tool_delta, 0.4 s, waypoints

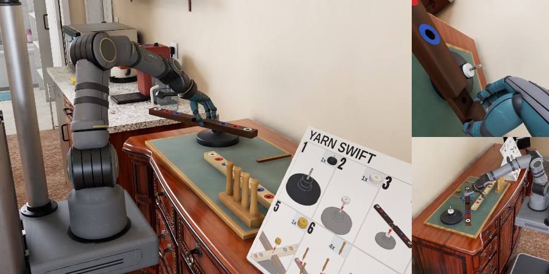R -7 448 1432, 27 96 -13, 62 -7 78, 28, tips 13 18 105, 20 58 105, 4 59 105. Base. Camera 565, -1 33 94, 100 2 0

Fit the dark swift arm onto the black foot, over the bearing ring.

R508615477489503462486t504534486i496476491m500487496 B500500500
